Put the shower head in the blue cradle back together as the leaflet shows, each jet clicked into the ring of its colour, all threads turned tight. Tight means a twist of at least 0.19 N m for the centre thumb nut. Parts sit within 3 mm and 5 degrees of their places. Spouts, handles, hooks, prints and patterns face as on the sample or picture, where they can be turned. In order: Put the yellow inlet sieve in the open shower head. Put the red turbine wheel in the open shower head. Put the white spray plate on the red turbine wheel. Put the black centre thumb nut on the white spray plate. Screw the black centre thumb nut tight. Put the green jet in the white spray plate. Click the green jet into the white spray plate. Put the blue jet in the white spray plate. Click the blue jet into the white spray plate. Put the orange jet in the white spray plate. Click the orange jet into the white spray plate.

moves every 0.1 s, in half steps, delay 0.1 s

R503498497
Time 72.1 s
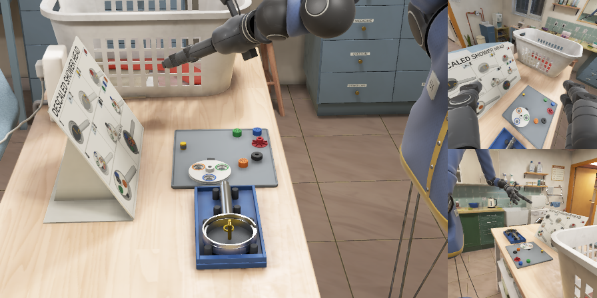C529 R491634594454550574581490558152t500408677i515590678m485590678e574508588

Re481504508
Re460508525
Re446512534
R500498502e446512532
Re465510518
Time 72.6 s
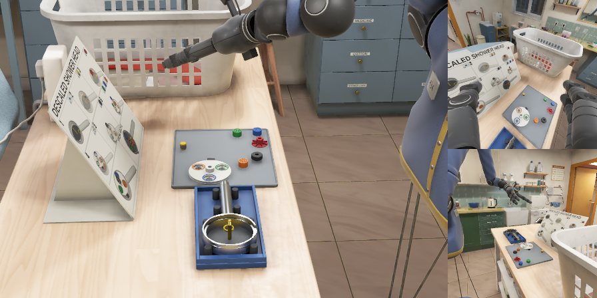C529 R491635594454550573581490558152t500408677i515590678m485590678e567509593

hold
hold
hold
hold
hold
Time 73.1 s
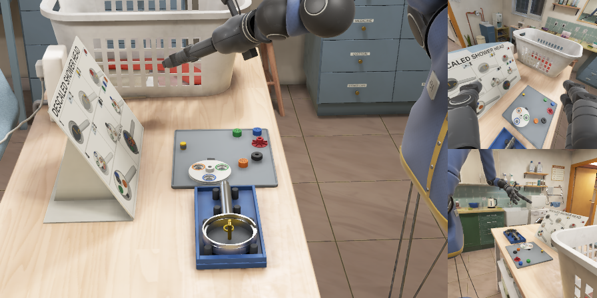C529 R491634594454550574581490558152t500408677i515590678m485590678e563510596

B497500502
B486500508
B471500517
B461499523
B461499523
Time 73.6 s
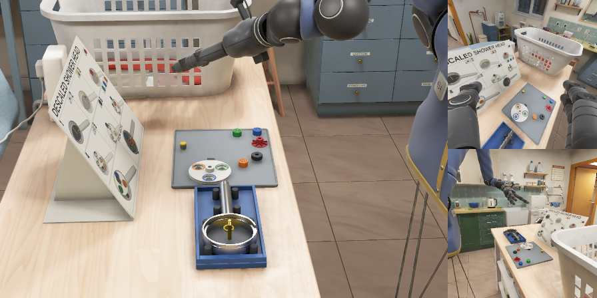C529 R498635590452550572579489560152t500408677i515590678m485590678e569510595

B470500517
B485500508
hold
hold
hold
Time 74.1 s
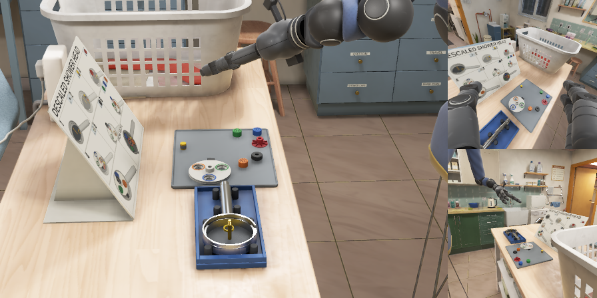C529 R508635585449550570576490564152t500408677i515590678m485590678e580510592

hold
hold
hold
hold
hold
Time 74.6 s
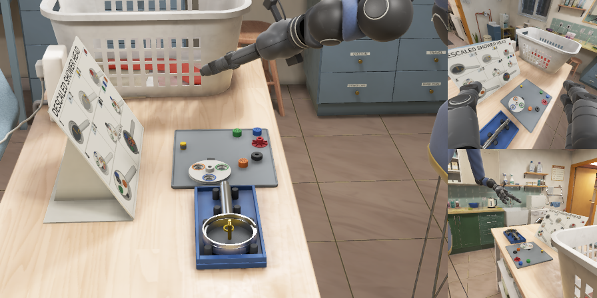C529 R509634585449550570577490564152t500408677i515590678m485590678e581510592

hold
R502500502t500504500i500496500m500496500e505498495
R501502504500498498500t500512500i500488500m500488500e513496494
R499508506499496496500e514496498
R495512511499494494500t500510499i500490499m500490499e508496503
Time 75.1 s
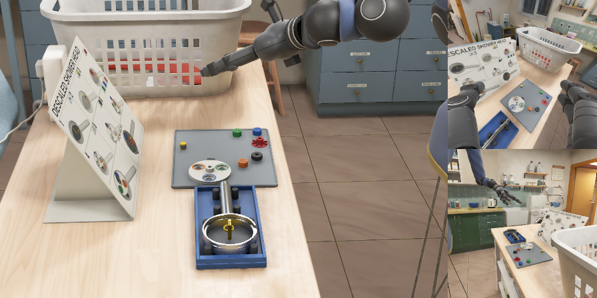C529 R508635586449550569576489564143t500416677i515582679m485582679e582509592

R492518515499492492500t500508499i500490499m500490499e494496517
R489522520499488492500t500507500i500489500m500489500
R486530526499486490500t500506500i500488500m500488500
R484534531496486488500t500506500i500487500m500487500
R482536533496484486500t500507500i500488500m500488500
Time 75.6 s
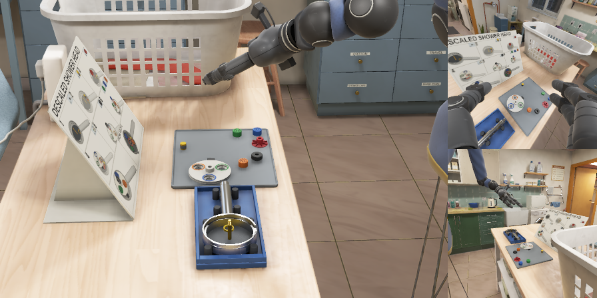C529 R504642592446555564568484571115t500428677i515565678m485565678e580509597

R482536533498482486500t500508500i500488500m500488500
R482536533498482488500t500508500i500488500m500488500e443512569
R482536531498482488500t500509500i500488500m500488500e443516571
R482538533498482488500t500509500i500488500m500488500
R482538533498482488500t500510500i500489500m500489500
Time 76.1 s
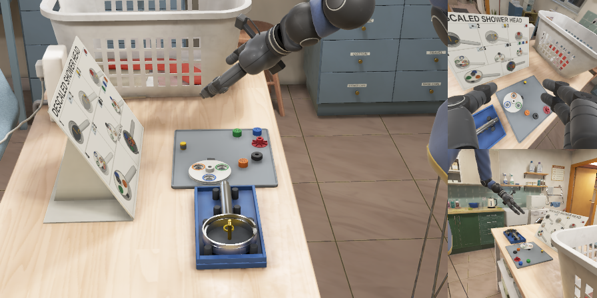C529 R498654601444563554553477582085t500440677i515547678m485547678e568511614

R482536533499482490500t500510500i500495500m500495500
R483536535499482490500t500511500i500496500m500496500
R482538533499482490500t500512500e448526588
R482538533497480490500t500502500i500497500m500497500e445536597
R481538535499480490500t500511498i500489498m500489498e437550614
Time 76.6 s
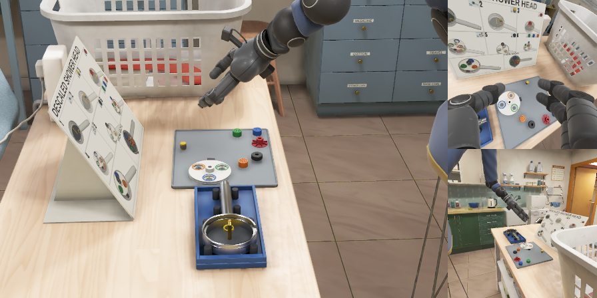C529 R493665610443570543536474590060t500456677i515539678m485539678e557516633

R483536535499480490500t500503500i500498500m500498500e442556615
R480538533499480492500t500514498i500492499m500492499e458548601
R482536533499480494500t500500501i500505501m500505501
R482536531499480492500
R482536533499480492500t500495501
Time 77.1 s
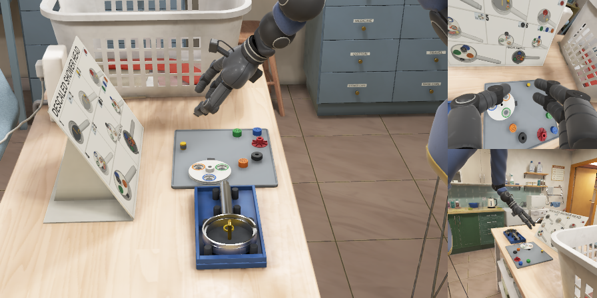C529 R487676620442575531516473595047t500464676i515534678m485534678e545527659

R483538535497482494500e475562613
R482536533497482494500e473582627
R484532529499482494500e477590626
R487526524499484496500e484588613
R490520518500488498500e491576592
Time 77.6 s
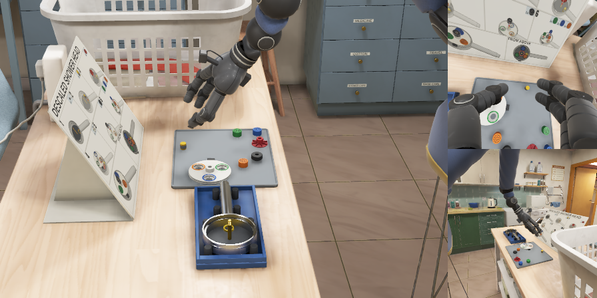C529 R482686628443580520498474597054t500461677i515537678m485537678e539544689

R494516513500490498500e496562573
R497510508500492498500e498552559
R497506506e499544549
R499506506500498500500e501532534
R500502502500498500500
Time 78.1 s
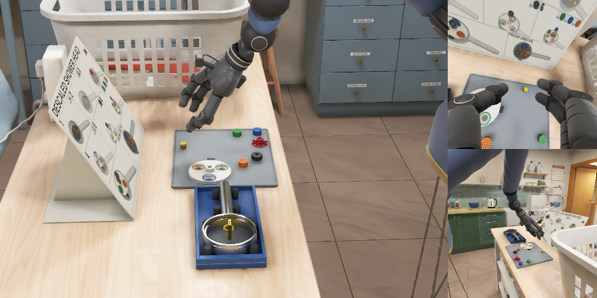C529 R479691632443581516490475596054t500461677i515537678m485537678e538559705

R500500500500498500500e499522524
R500500500500498500500e498530531
hold
hold
hold
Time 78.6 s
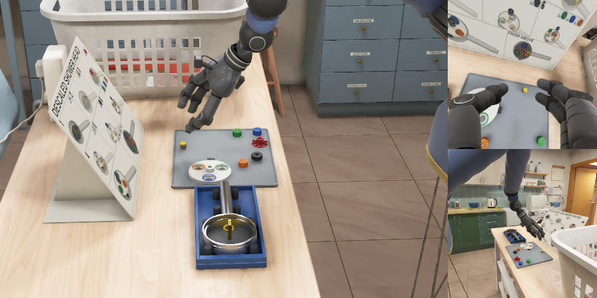C529 R479691633443581515489475596054t500461677i515537678m485537678e538563710

hold
hold
hold
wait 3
R506494497
hold
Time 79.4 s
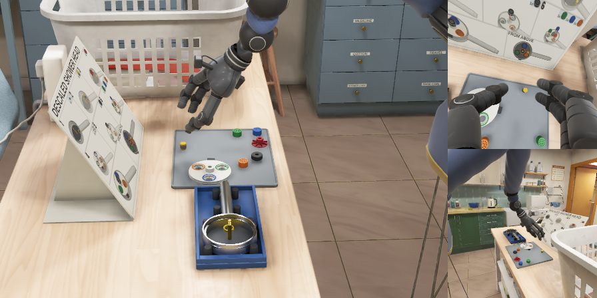C529 R479691632443581515489475596054t500461677i515537678m485537678e538563710

hold
hold
R500506500t500507500i500493500m500493500
R499514504t500512500i500488500m500488500
R495526511t500512500i500488500m500488500
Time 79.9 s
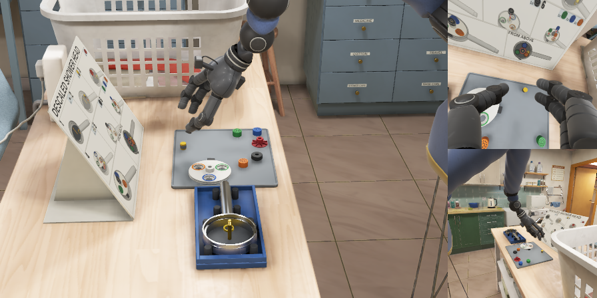C529 R479692633443581515489475596048t500464677i515535678m485535678e537563709

R492536515t500512500i500488500m500488500e489558536
R490540516t500508498i500494499m500494499e486576544
R490538516t500503500i500497500m500497500
R493530511498498502500t500506498i500495498m500495498
R499518506t500515495i500488496m500488496
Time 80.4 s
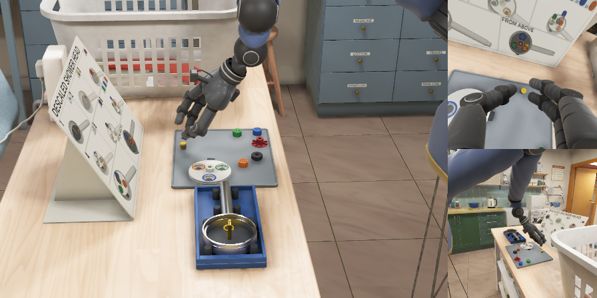C529 R476703637444581515489475596022t500478676i515522678m485522678e534576715

R501508504t500503499i500497499m500497499
R500504500t500507498i500494499m500494499
Rt500491504i500506503m500506503
hold
hold
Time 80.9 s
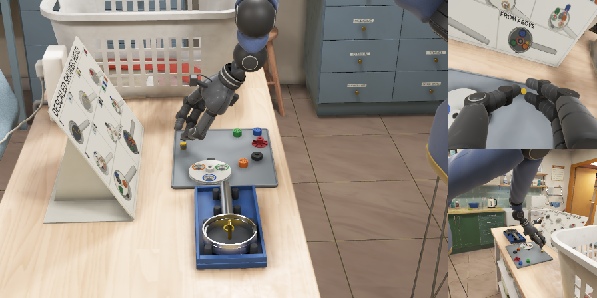C529 R476705638443581514488475596011t500483675i515517677m485517677e534579718

hold
Rt500499500
hold
R502498498
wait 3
R502498500
R502502500
R502506502502500500500
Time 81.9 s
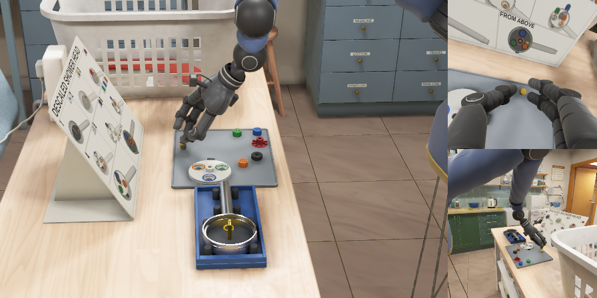C529 R475705638443581514488475596020t500478677i515520678m485520678e534579718

R500506502
R500506502
R500506502500502500500
R500506502
R502508500
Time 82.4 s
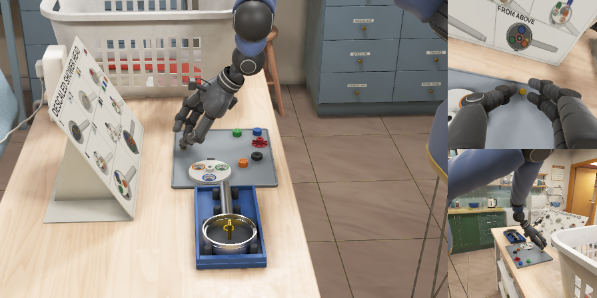C529 R475708639443581515489475596020t500478677i515520678m485520678e533581718

R502508502
R502506502e500526512
R502506502e501532520
R500508502e501536520
R500508502e500534516
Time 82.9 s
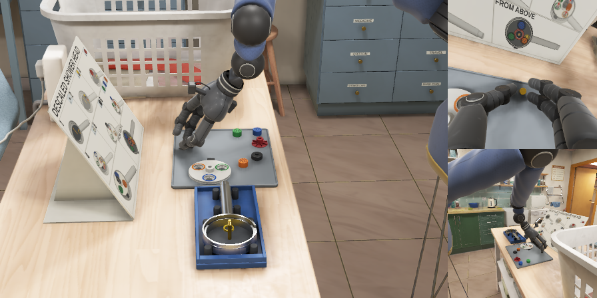C529 R475711640443581515489475596020t500478677i515520678m485520678e532585719

R502506500
R502506500
R502506502
R502506502
R502496500
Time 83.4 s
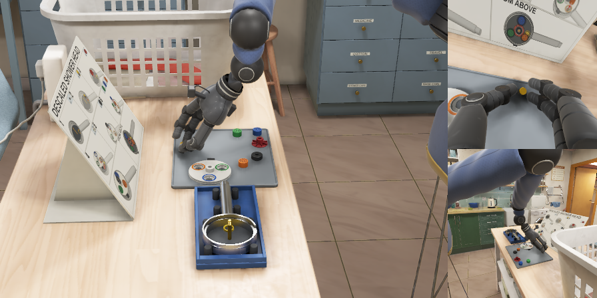C529 R474713640443581515489475596019t500478676i515520678m485520678e532589721

R502496500
hold
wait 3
Rt500501500i500498500m500498500
Rt500505500i500495500m500495500
hold
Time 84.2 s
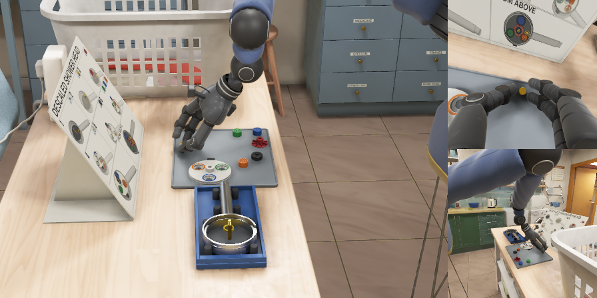C529 R474713641443581515489475596018t500479676i515519678m485519678e532589721

Rt500505500i500495500m500495500
Rt500505500i500495500m500495500
Rt500505500i500495500m500495500
Rt500499500i500495500m500499500
Ri500495500m500500499
